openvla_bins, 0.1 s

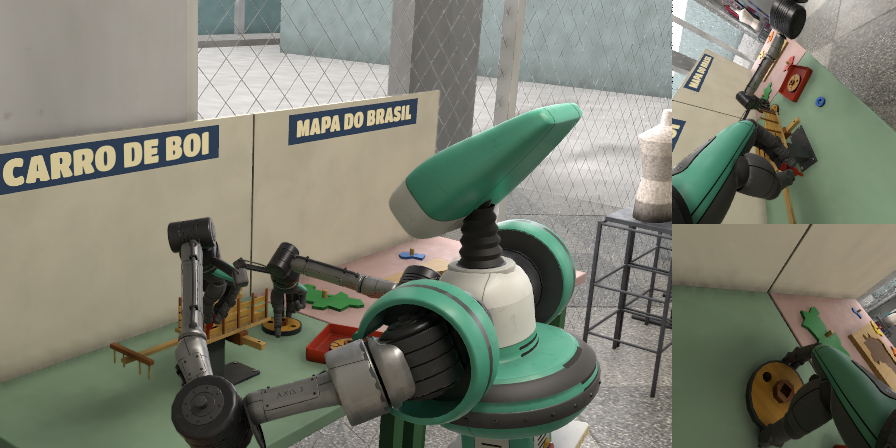R -130 237 2116, -4 96 28, 10 -27 96, 93, tips 15 -7 124, 24 101 125, 6 100 125, -10 40 66, -21 39 59. L -220 164 1579, -31 83 46, -57 22 -79, 2, tips 14 -38 124, 23 -52 125, 6 -57 125, -10 -43 56, -22 -42 51. Camera 817, 4 -96 -27

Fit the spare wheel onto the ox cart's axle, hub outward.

128 128 128 128 128 128 200 128 133 128 128 125 128 128 125 128 128 128 127 128 128 127 128 128 128 128 128 128 0 128 128 128 128 128 128 128 128 128 128 128 128 128 128 128
